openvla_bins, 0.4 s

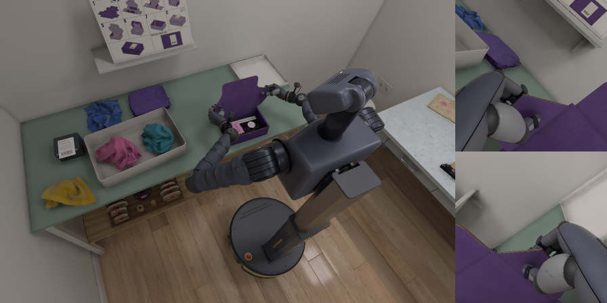R 198 -338 1421, -98 21 5, -15 -83 54, 0, tips 16 44 122, 20 56 124, 4 57 124, -12 57 121, -28 58 109. L -48 -242 1344, 18 -67 72, 98 19 -6, 0, tips 16 -43 122, 21 -55 124, 4 -56 124, -12 -56 122, -27 -59 109. Base. Camera 2001, 6 -53 -85

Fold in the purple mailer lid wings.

128 128 128 128 128 128 0 128 128 128 128 128 128 128 128 128 128 128 128 128 128 128 134 130 127 131 98 83 0 128 128 128 128 128 128 128 128 128 128 128 128 128 128 128 128 128 128
